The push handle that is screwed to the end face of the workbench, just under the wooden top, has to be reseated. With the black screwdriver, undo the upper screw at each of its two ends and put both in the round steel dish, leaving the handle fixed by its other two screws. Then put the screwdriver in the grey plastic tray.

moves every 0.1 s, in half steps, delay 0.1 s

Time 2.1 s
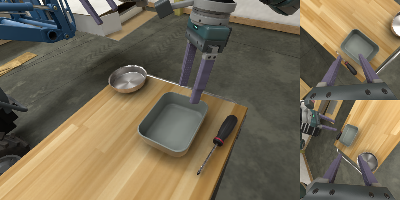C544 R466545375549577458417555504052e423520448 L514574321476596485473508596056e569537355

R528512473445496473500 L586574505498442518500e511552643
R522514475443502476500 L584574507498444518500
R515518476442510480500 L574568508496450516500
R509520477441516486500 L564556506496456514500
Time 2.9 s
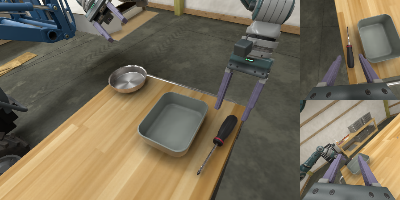C544 R471552367549516414425559468052e439552471 L539595323472590467424500565056e571548395

R479540505466550512500
R476546511474554517500
R473554521481558520500
R474562529489560523500
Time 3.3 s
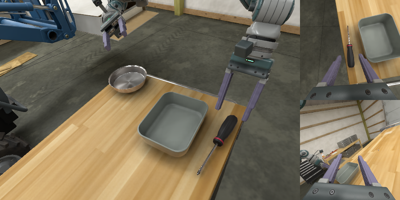C544 R467560368516499401412546485052e455561482 L539595323472590467424500565056e571548396

R475570537499560526500
R476576543508560527500
R480572544513554526500
R484562542515546522500
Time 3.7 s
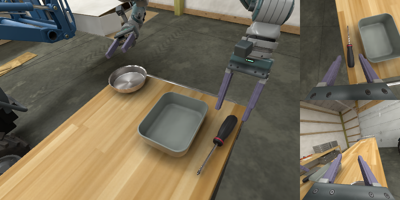C544 R462574376477498403407529522052e479563488 L539595323472590467424500565056e571548396

R490544531514532516500
R495528522509522509500
R497514510505512505500
R499506504502504502500
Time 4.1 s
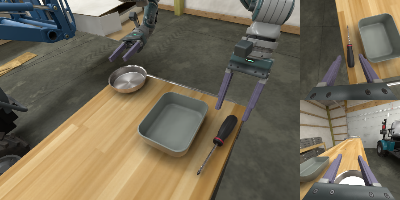C544 R461582382457502410411517543052e493561488 L539595323472590467424500565056e571548396

R498500500
hold
hold
L500508498
